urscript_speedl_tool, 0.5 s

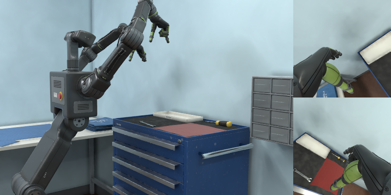R 71 -133 1827, 0 100 0, 83 0 56, 72, tips 15 -12 123, 15 105 124, 6 44 77, -10 40 70, -21 38 62. L -59 -35 2201, 0 100 0, -82 0 -57, 96, tips 15 12 123, 21 -106 124, 4 -106 125, -13 -107 122, -28 -104 102. Base. Camera 343, 0 10 100, 100 0 0

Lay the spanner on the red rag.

speedl(in_tool([0.022, -0.009, 0.105, 0.00, 0.00, 0.02]), a=5) # right
rq_move(141) # right
set_thumb([0.001, 0.033, -0.003]) # right
set_index([0.002, -0.054, -0.032]) # right
set_middle([0.000, 0.000, 0.000]) # right
set_ring([0.000, 0.000, -0.007]) # right
set_little([-0.002, 0.002, -0.007]) # right
speedl(in_tool([-0.001, 0.000, 0.000, 0.00, 0.00, 0.00]), a=5) # left
rq_move(0) # left
set_thumb([0.000, 0.000, 0.000]) # left
set_index([0.000, 0.000, 0.000]) # left
set_middle([0.000, 0.000, 0.000]) # left
set_ring([0.000, 0.000, 0.000]) # left
set_little([0.000, 0.000, 0.000]) # left
set_base([0.000, 0.000, 0.000])
